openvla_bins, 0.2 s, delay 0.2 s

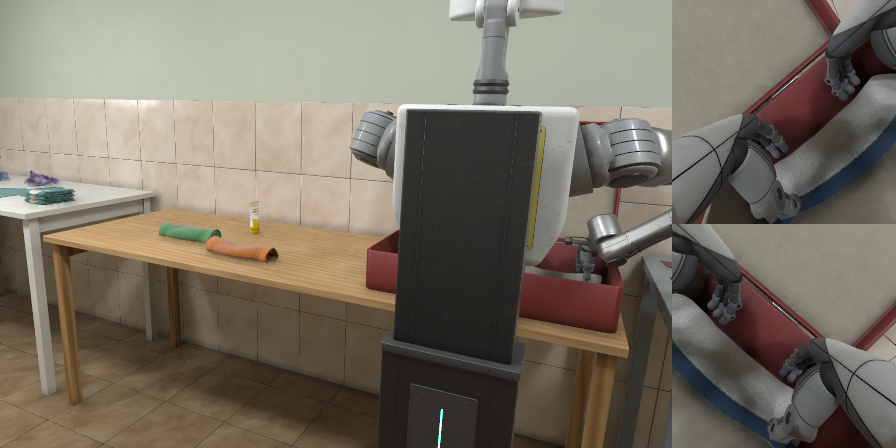R 769 158 1529, 6 91 40, 31 -40 86, 62, tips 12 11 134, 25 90 135, 7 90 135, -11 90 131. L 617 139 1599, 7 92 39, -53 37 -76, 62, tips 12 -12 134, 25 -90 135, 6 -90 135, -11 -90 131. Base. Camera 518, 3 -98 -22

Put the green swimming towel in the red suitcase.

128 129 128 127 128 128 152 128 128 128 128 128 128 128 128 128 128 128 128 128 128 128 128 128 128 151 128 128 128 128 128 128 128 128 128 128 128 128 128 128 128
